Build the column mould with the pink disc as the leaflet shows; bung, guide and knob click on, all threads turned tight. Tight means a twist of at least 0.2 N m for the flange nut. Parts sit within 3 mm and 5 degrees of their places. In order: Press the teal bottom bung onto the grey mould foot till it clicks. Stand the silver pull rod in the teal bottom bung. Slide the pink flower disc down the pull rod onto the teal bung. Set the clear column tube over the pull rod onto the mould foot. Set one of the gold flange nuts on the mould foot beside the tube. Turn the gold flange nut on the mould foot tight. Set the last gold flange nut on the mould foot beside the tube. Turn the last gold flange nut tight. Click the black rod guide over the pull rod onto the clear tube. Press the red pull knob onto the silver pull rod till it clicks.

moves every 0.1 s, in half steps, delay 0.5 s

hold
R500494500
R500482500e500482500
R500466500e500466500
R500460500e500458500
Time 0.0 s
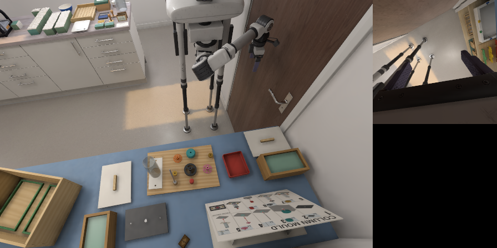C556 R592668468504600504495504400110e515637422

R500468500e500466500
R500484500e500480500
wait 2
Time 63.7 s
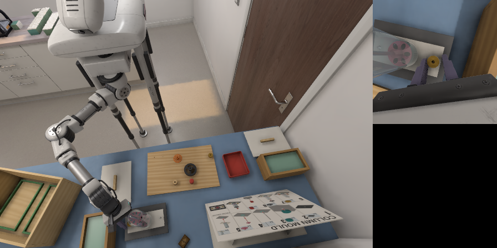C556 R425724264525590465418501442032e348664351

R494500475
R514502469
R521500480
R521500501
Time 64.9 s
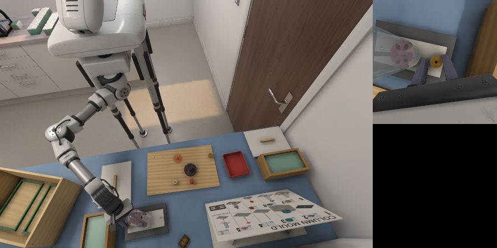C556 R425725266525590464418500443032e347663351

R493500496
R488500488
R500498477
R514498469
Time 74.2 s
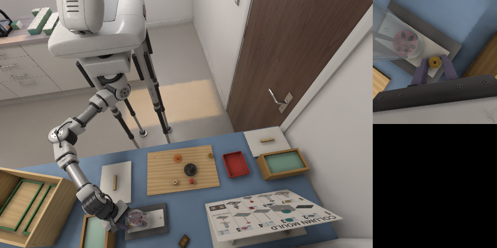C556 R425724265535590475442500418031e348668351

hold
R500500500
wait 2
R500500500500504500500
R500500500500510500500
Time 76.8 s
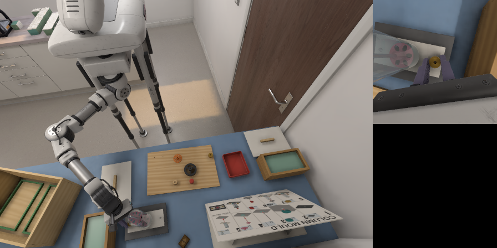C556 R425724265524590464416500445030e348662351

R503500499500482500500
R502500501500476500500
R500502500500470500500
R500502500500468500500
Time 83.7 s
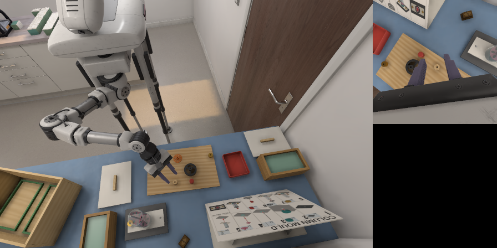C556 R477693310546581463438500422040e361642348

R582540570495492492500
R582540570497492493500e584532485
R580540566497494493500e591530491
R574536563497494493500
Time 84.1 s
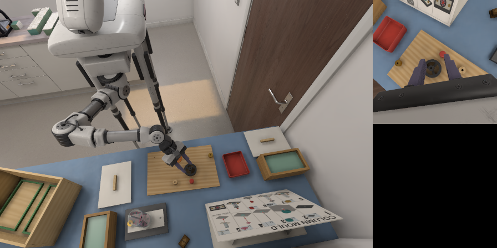C556 R494701325552577463442500419040e374645342

R558528548497496493500
R537518531498496496500
R519508516
hold
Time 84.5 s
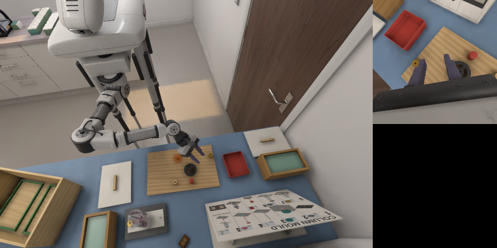C556 R511710339557574463446500416040e391652338

hold
R498500499
R498502499
R500508500
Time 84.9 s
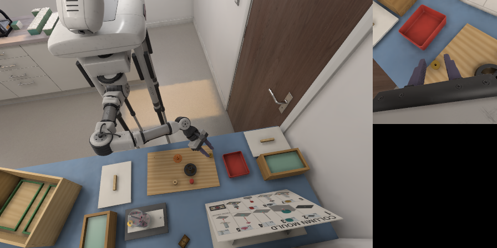C556 R524716349561571463448500414040e405658337

R501518498
R502532497
R502542497
R501542498e503524499
R500536500e503518499
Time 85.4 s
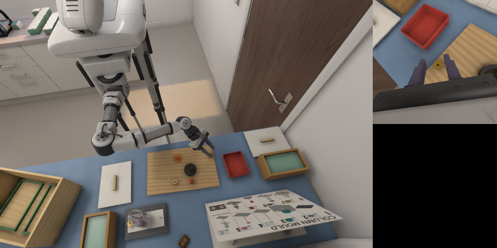C556 R524716349561571464449500414040e406659337

R500524500e504514500
R500512500e502506497
hold
hold
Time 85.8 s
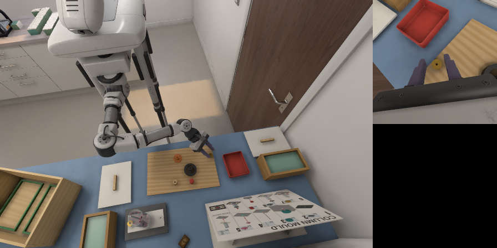C556 R525722349561571464449500414040e406663337

R500500500
hold
R500500500500500500460
hold
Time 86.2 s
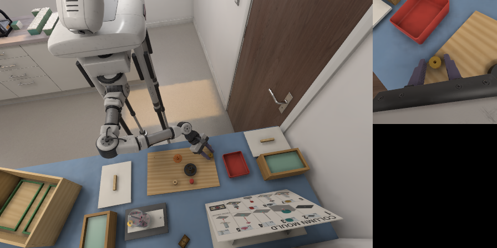C556 R525728349561571464449500414040e407666337

hold
hold
hold
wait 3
R499492497500502500500
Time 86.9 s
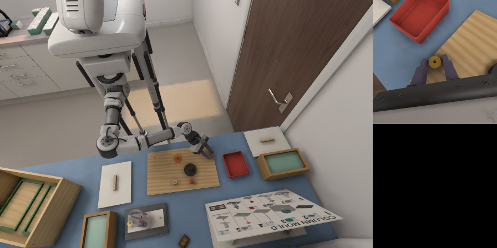C556 R525728349561571464449500414026e407666337

R493484491500504500500
R480474474500514500500
R467468457500522500500
R453464442500530500500
R446466431500536500500e468478499
R440468425500540500500e469478500
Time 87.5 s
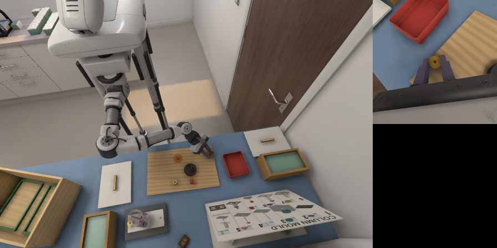C556 R524727348561571463448500415025e407665337

R440470425500540500500e471478502
R439478427500540500500e471482502
R439488427500540500500
R439494427497540501500
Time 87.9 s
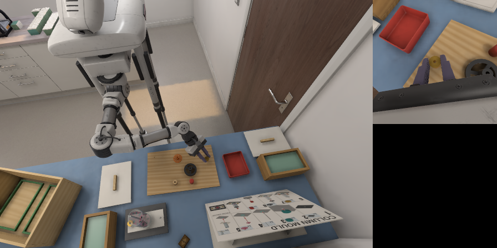C556 R517720339554571454435500424025e402662337

R439500427499540502500
R440504429500540500500
R440506429500540500500
R437506430500540500500
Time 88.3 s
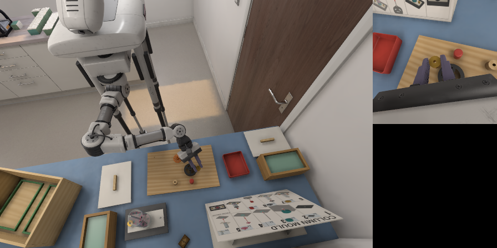C556 R504715324539571441416501446025e396658337

R437506430500540500500
R439506431500538500500
R439506431499538502500
R439506431499540502500
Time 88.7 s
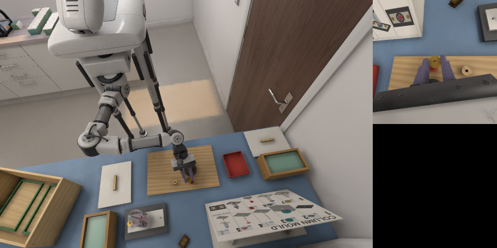C556 R492715309521571432404501471025e391658337

R439508434499540502500e500502500
R442510438500536500500
R448512443498532499500
R463514460498524499500
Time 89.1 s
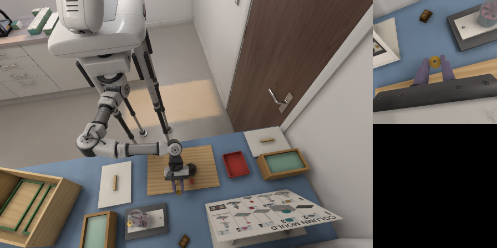C556 R479716295501571429400501499025e389660337

R479514476499514502500
R492508490500506500500
R497504498500502500500
hold
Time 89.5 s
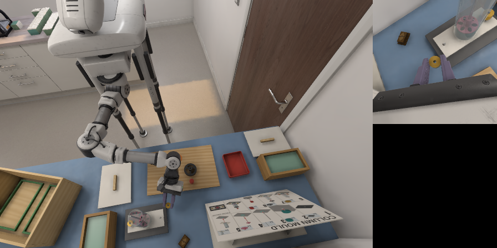C556 R467718281482571432403500525025e389661337

R502500501
hold
hold
hold
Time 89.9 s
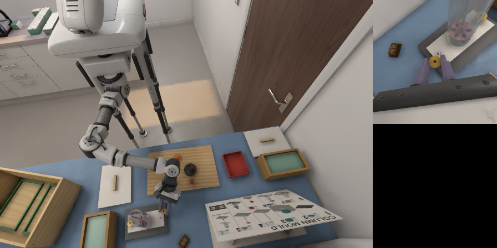C556 R463720277476571433406501535025e390663337

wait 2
R498500496
R492500490
R483502481
R479504476
R479508476
R483510481
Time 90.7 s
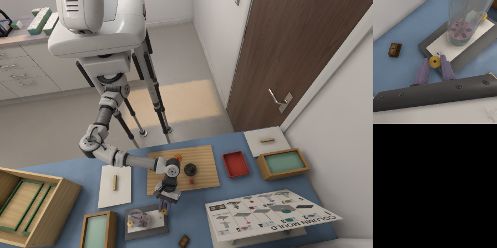C556 R463721277476570433406500534025e390663337

R491512488
R498512496
R500510500
R500506500
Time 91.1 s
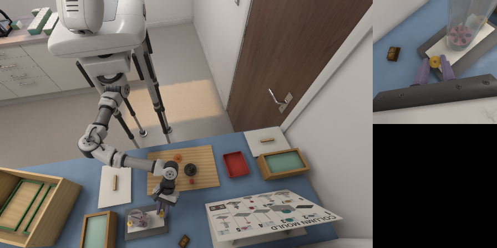C556 R460721273476571433406500534025e388664337

hold
hold
R500504500500506500500
R500504500500512500500
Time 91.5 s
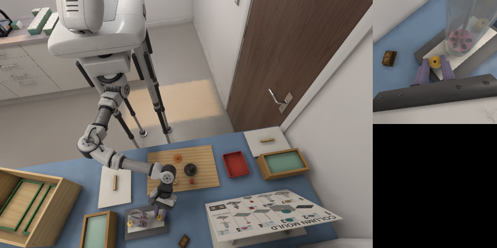C556 R458723271476571433406500534025e387665337

R500504500500522500500
R499504502500532500500
R499504502500538500500
R499504502500540500500
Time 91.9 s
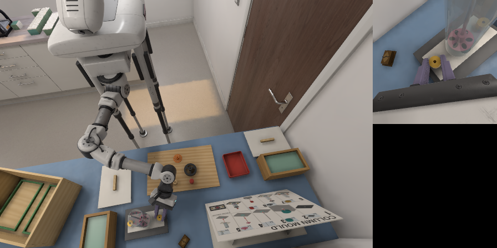C556 R458724271476570433406500535025e387665337

R497504501500540500500
R497504501500540500500
R497504501498540499500
R497504501498540499500
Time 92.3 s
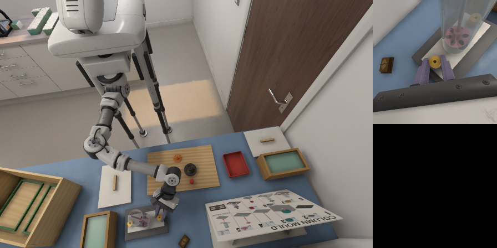C556 R458724271464570439414500551025e393666336

R498504499500538500500
R498502499500536500500
R497502501498528499500
R497504501498520499510
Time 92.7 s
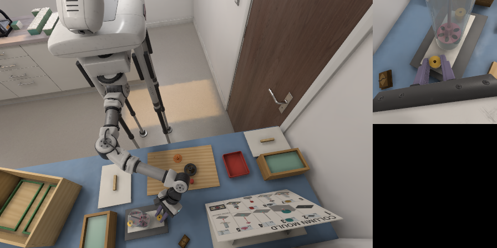C556 R458724271449571451431500573025e405669337

R497504501500510500507
hold
R500500500
hold
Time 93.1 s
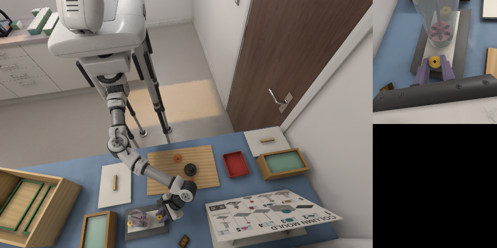C556 R458724271438571466452500588025e416671339

hold
hold
hold
hold
